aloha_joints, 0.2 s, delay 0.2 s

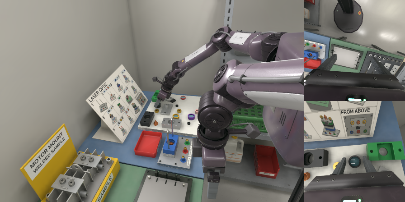R joints 77 67 -120 61 -20 7 -73, 558 -590 29, 49 -9 -87, -18 -98 0, 53. L joints 150 34 -129 139 -54 31 -172, 323 130 303, 0 0 -100, 0 100 0, 110. Torso joints 830. Base. Camera 387 491 782, 15 -82 -56, -99 -12 -9
[2.625, 0.590, -2.258, 2.424, -0.940, 0.547, -3.003, 1.00, 1.337, 1.169, -2.094, 1.071, -0.345, 0.114, -1.282, 0.48, 0.830, 0.000, 0.000, 0.000]

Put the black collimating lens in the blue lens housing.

[2.625, 0.590, -2.258, 2.424, -0.940, 0.547, -3.004, 1.00, 1.331, 1.165, -2.093, 1.067, -0.339, 0.116, -1.279, 0.11, 0.830, 0.000, 0.000, 0.000]
